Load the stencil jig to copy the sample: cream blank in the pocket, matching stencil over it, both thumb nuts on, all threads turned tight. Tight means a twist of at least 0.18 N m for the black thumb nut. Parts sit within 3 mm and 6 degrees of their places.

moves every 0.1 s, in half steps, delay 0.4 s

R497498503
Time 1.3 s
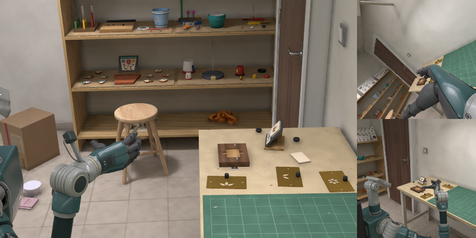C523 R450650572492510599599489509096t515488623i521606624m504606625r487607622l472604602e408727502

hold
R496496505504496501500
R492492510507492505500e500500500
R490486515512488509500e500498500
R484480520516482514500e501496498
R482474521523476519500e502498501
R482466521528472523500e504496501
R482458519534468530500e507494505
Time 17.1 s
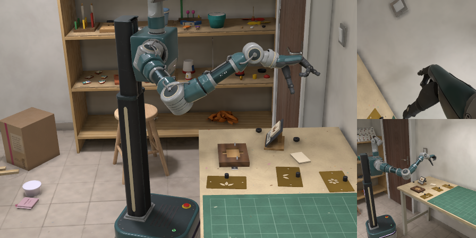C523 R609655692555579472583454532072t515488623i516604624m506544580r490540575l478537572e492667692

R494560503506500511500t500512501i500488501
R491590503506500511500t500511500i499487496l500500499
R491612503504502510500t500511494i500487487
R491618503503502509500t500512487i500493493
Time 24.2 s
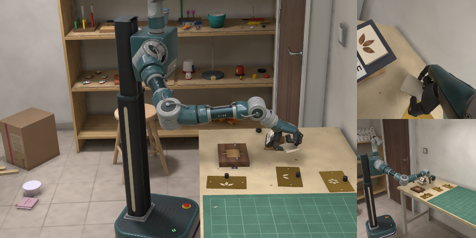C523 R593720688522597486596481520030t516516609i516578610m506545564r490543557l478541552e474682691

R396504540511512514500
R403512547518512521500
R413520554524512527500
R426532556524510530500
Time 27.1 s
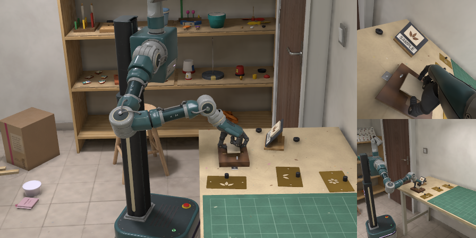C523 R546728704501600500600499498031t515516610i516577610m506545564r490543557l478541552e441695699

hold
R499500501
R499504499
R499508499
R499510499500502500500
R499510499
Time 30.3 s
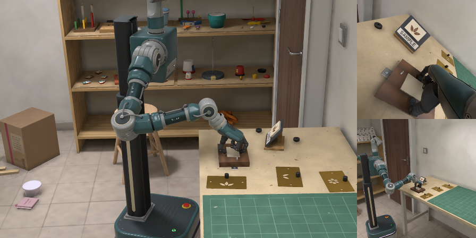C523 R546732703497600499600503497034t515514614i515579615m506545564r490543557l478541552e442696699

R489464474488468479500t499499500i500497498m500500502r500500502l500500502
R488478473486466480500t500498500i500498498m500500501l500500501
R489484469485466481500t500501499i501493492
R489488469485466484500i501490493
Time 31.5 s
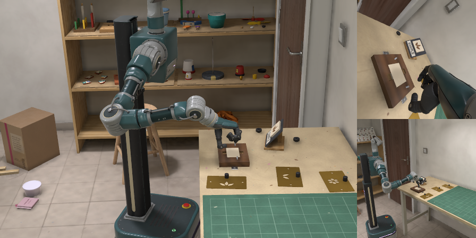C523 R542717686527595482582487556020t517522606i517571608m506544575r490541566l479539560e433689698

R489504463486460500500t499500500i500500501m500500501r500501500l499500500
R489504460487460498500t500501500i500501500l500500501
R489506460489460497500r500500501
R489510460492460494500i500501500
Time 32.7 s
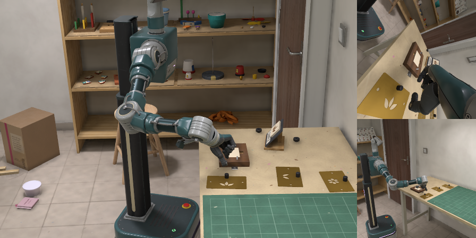C523 R537722662550586494515499599018t517524606i517570608m506544574r490540566l479539560e451686692

hold
hold
R498510507
R500522511t500502500i500498500
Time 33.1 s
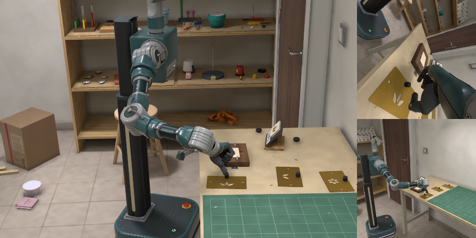C523 R537727661552585495509500600018t517524606i517570608m506544574r490540566l479539560e453687692

R501530513501502499500t500503499i500497499m500500499l500500499
R501528510t500502500i500498500m501500500
R503524506t501503499i501497499m500500499
R503520503t500500501i500498501m500500501
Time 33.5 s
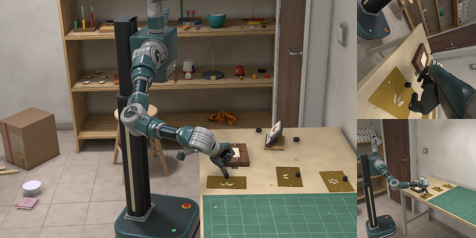C523 R537729662551586495509500600018t517524606i517570608m506544574r490540566l479539560e453688693

R503512503t501503501i501496501
R500506503t500503501i500496501
Rt500504500i500495500
Rt500503500i500494500
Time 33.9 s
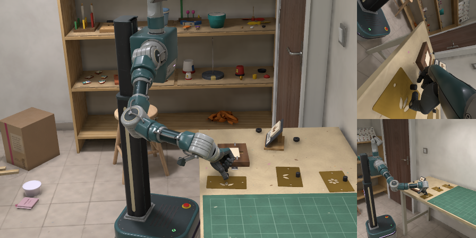C523 R538735663552585495510499599013t517527606i518566607m506544574r490540566l479539559e454691694

Rt500503500i500495500
Ri500499500
Rt500500499i500498499
Rt501506496i502491495m500500498r500500499l500500499
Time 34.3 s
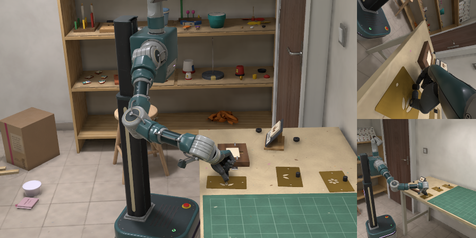C523 R538736663552585495510499599007t517531607i518562608m506543575r490540566l479539559e454691694

Rt502514492i504484490m500500497r500500497l501500497
Rt502519490i504481488m500500497
Rt502518490m500500497r500500497
R500484503t502520489i504481488m500500497r500500497l501500498
R500460503m500500497l501500498
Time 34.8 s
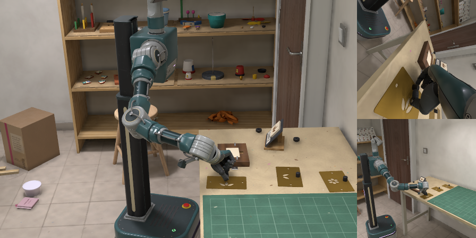C523 R538736663552585495510499599004t518532606i518558607m506544573r490540565l479539558e454691694

R504438510496508501500i504480487m500500497r500500497l500500498
R505434523490520507500i504480486m500500497r500500497l500500498e462470490
R509444533489532511500e451468492
R514458537487538510500m500500497r500501498l500501498e455470494
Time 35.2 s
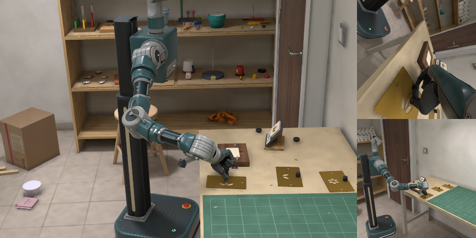C523 R538733662552585495510499599003t518533606i518558608m506544569r490540561l479539555e454690694

R516470540491540506500
R518474541494540500500
R516476543499540496500m500501498r500501499l500501499
R516480543503540494500
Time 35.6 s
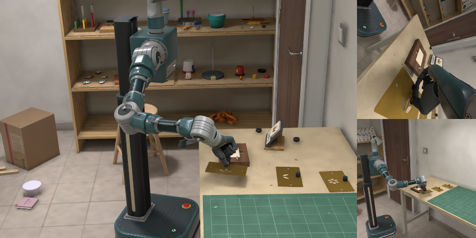C523 R540722667544587480529507596003t518533606i519558609m506544566r490540558l479539553e445684692

R516482543506540492500
R518484541509538489500r499501499l500501499
R518486541511538489500
R516488540513538487500
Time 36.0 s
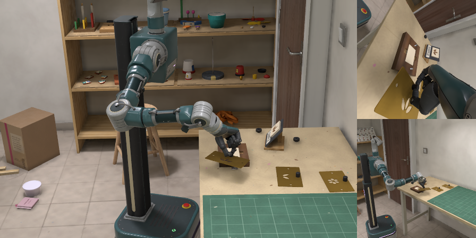C523 R543718674538587467554508584003t518533606i519558609m506544563r490541557l478541552e439683693

R518492541513538487500
R518492541513538487500
R518496541513538490500
R518496541510540493500
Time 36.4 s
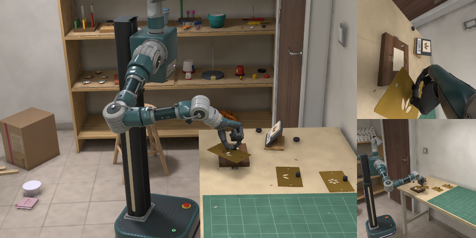C523 R547715682535586464574498567003t518533606i519558609m506545563r490542556l478542551e435687696

R518500541507540499500e525538514
R518500541504540501500e539542515
R519504540500540506500e552542513
R519506537494540511500e565538509
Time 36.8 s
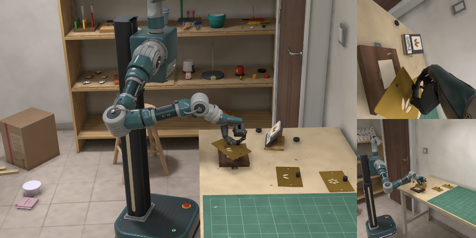C523 R551715689531587462589487544003t518533606i519558609m506545563r490542556l478542551e436692699

R518510533490538515500
R517516531487536515500
R512524527490530513500
R507536518493518507500
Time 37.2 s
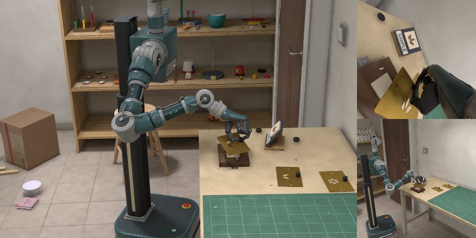C523 R554716696517588456598490518003t518533606i519558609m506545563r490542556l478542551e446701701

R501536510496508504500
R499522504
hold
hold
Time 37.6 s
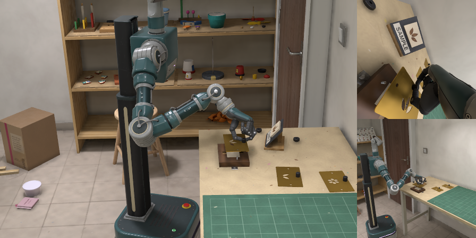C523 R557721701500586449600499498003t518533606i519558609m506545563r490542556l478542551e458707705

hold
R497500503
R497506503499500499500
R497510503497500497500
R500510503
R500510503
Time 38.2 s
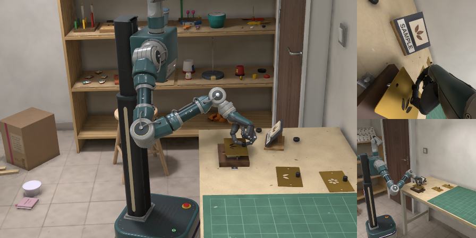C523 R557724701499585448600499497003t518533606i519558609m506545563r490542556l478542551e458708706

R500510503
R497510503
R497510503
R499510501
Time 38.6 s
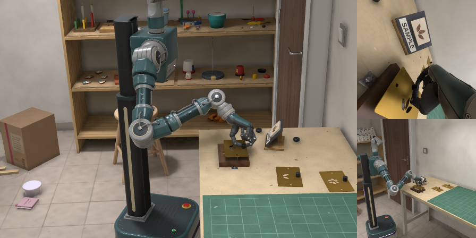C523 R557726701500585447600498497003t518533606i519558609m506545563r490542556l478542551e456709707

R500510503
R500508503
R499506504
R497504503
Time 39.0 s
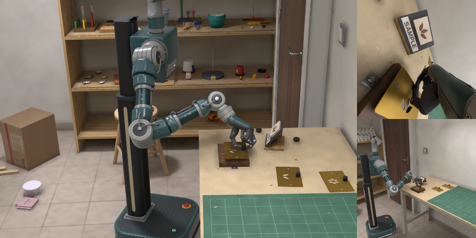C523 R556728701500585447600498497003t518533606i519558609m506545563r490542556l478542551e455710707

R499498501
hold
hold
hold
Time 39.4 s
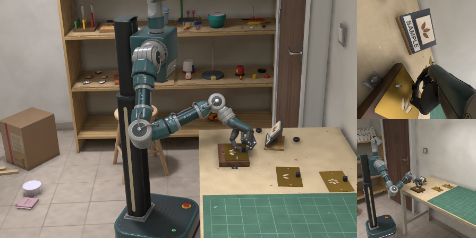C523 R557730701500585447600498497003t518533606i518558609m506545563r490542556l478542551e455710708

hold
hold
Rt501510495i502489494
Rt501500500i500499500
Rt500499500i500501500
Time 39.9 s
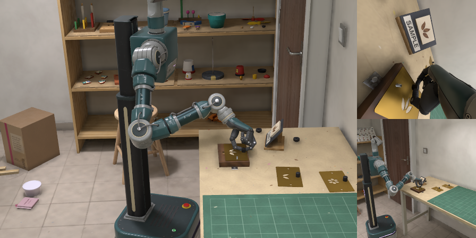C523 R557730701500585447600498497003t518533606i519558609m506545563r490542556l478542551e455710708

Rt500498500i500502500
Rt500497500i500502499
Rt500497501i500502500
Rt499492500i499509499m500499504r500500503l500499503
Rt499495499i499508499m500499507r500499504
Rt499497499i499505499m500498507r501497505l501498506
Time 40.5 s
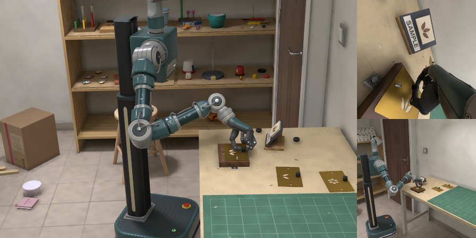C523 R556730701500585447600498497006t518532607i518560609m506545563r490542556l478542551e455710708

Rm500500506r500499506l501499504
Rt500501500m500500505l500500503
Rr500501503l500500502
Rr500500502l500500502
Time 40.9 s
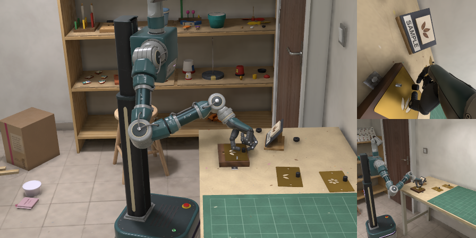C523 R556730701500585447600498497016t517525607i518568608m506543568r490541559l478541553e455710708

Rr500500502
R499484504
R499462504500498497500l501499501
R500446508503492494500t499494500i499506500
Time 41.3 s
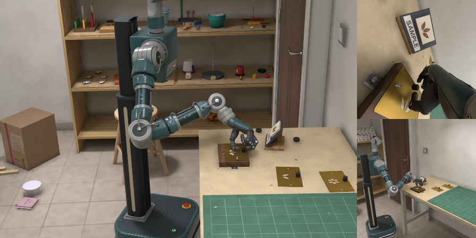C523 R557730701500585447600498497015t517526606i517568608m506543574r490540565l478540558e455710708

R500452517509484489500
R501464524513476482500
R501482530516470479500
R502492531514468478500
R504498535512466480500
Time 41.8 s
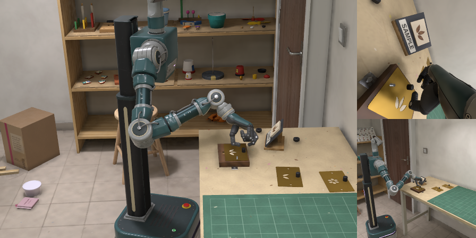C523 R557722702504585448600496501019t517523606i517571608m506543574r490540566l479539560e455707705

R507498541510464485500
R508498545506462489500
R511498548502460493500
R511498551496460499500
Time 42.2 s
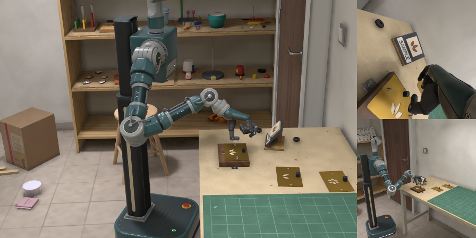C523 R558719708526588460596481519024t516520606i516574608m506543574r490540566l479539560e445704704

R513498554493460501500
R512498555491460503500
R512498555491460503500
R512496555490460504500
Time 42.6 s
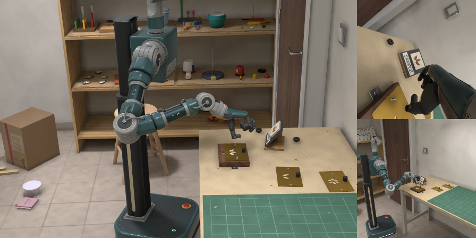C523 R561719717541587471586474544024t516520606i516574608m506543574r490540566l479539560e443698700

R512498555491460503500
R512498552492460500500
R509498547493466498500
R507496535494474497500
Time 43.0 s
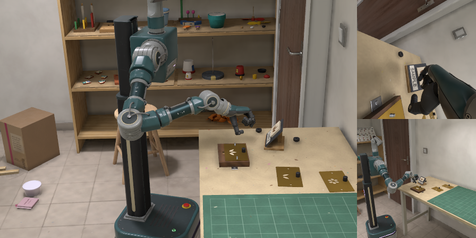C523 R564719728546586477572480567024t516520606i516574608m506543574r490540566l479539560e450694696

R504498524497484497500
R501500513499492499500
R500500506
hold
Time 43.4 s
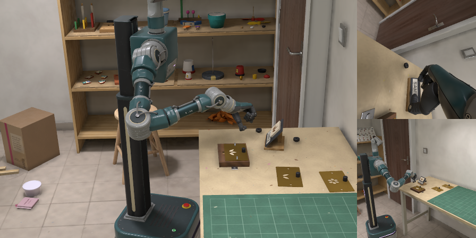C523 R566718738550585484553485584024t516520606i516574608m506543574r490540566l479539560e456694696

R499498501
hold
hold
B501503498
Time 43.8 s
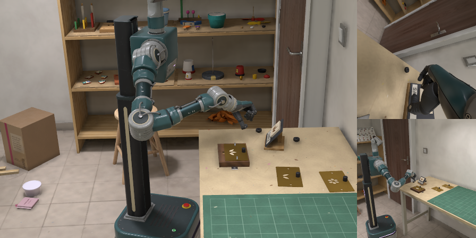C523 R567718739552584486548485587024t516520606i516574608m506543574r490540566l479539560e457695696

B503512491
B507526481
B511541471
B514553463
B517560457
B518564454
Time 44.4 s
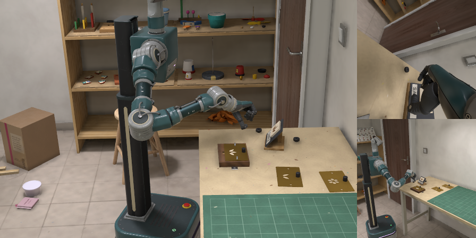C523 R567718740552584485549485586024t516520606i516574608m506543574r490540566l479539560e457695700

B519564453
B518562455
B516556459
B513547466
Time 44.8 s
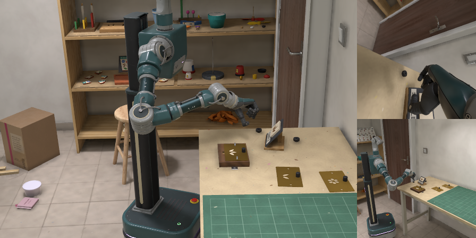C523 R571718748550584480558485580024t516520606i516574608m506543574r490540566l479539560e457695720

B510534475
B506520485
hold
hold
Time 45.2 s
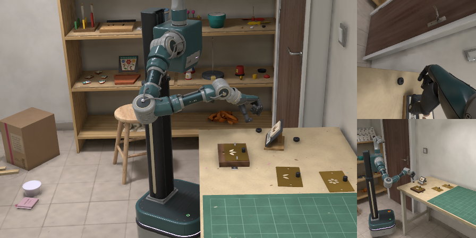C523 R576718755547584474567485573024t516520606i516574608m506543574r490540566l479539560e459695741

hold
hold
hold
hold
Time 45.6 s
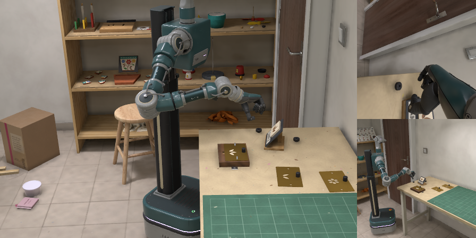C523 R578718757546584472570485570024t516520606i516574608m506543574r490540566l479539560e460694745

hold
hold
R499474502
R501456503
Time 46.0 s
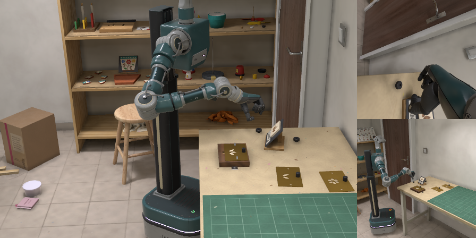C523 R578718757546584472570485570024t516520606i516574608m506543574r490540566l479539560e460695745

R501480505
R502526508499502502500
R504554509491504511500
R504554509483508518500
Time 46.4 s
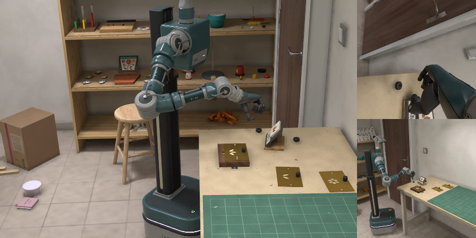C523 R578715757546584472570485570024t516520606i516574608m506543574r490540566l479539560e461693744

R505550507482508515500
R501546505490506510500
R498530503495502504500
R499512502
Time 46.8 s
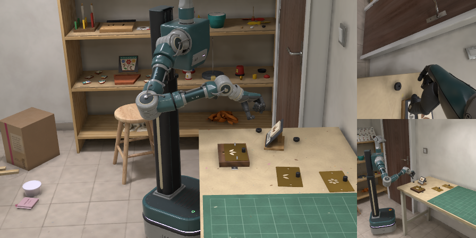C523 R578720758542585468572491569024t516520606i516574608m506543574r490540566l479539560e464697745

hold
hold
hold
R505516507
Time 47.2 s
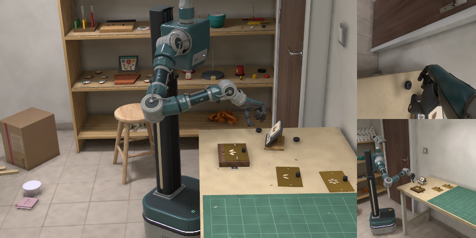C523 R578728758535585461574500567024t516520606i516574608m506543574r490540566l479539560e466700747

R508532509t500502500i500498500
R510540506i500497499r500500499
R507532500i500498500r500499500
R504520500t501504500i501495500r500499500
Rr500500501
